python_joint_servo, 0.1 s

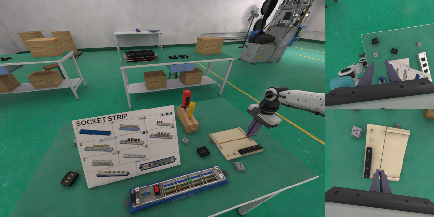R joints 93 67 -118 59 -76 69 -101, 462 -592 869, 0 0 -100, 100 0 0, 5. L joints 116 75 -92 119 108 -107 -43, 349 340 1107, 0 0 -100, 100 1 0, 40. Torso joints 405. Base. Camera 154 -21 1388, 77 -19 -61, -24 -97 0
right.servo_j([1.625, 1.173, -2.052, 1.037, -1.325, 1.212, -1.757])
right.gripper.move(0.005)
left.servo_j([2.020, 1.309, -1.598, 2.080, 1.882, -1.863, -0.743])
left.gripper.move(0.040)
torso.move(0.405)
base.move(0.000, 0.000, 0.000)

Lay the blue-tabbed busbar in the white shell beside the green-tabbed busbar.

right.servo_j([1.719, 1.233, -2.044, 1.187, -1.395, 1.283, -1.656])
right.gripper.move(0.000)
